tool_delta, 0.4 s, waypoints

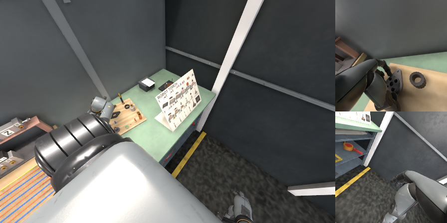R 308 713 -16, 0 100 1, 64 -1 77, 96, tips 17 -13 122, 29 106 123, 6 107 125, -18 107 121. L -549 724 501, 0 100 0, 100 0 5, 29, tips 18 -15 108, 27 -77 109, 6 -44 75, -13 -40 66. Base. Head 40 52. Camera 1547, 0 78 62, 100 0 0

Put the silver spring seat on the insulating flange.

R501500500501499500500t500500500i500500500m500500500r500500500 L500500504500500501499t500500500i501500500m500500500r500500499
